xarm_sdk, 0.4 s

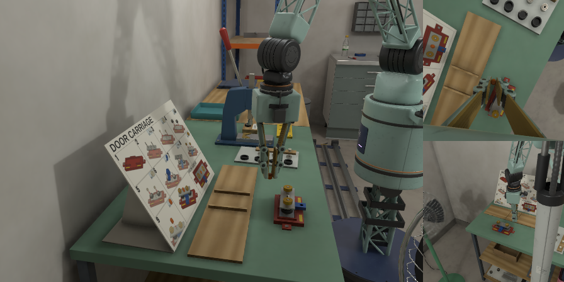R 514 541 892, 1 -1 -100, -97 -25 -1, 15. Base. Camera 505 1465 1338, 19 -91 -36, -98 -20 -1
arm.set_servo_cartesian([513.9, 541.2, 892.4, -179.7, -0.8, -75.3])
arm.set_gripper_position(71)
base.move(0.0, 0.0, 0.0)

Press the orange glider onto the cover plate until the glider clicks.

arm.set_servo_cartesian([465.0, 607.4, 904.5, -180.1, 0.1, -75.3])
arm.set_gripper_position(36)
base.move(0.0, 0.1, 0.0)
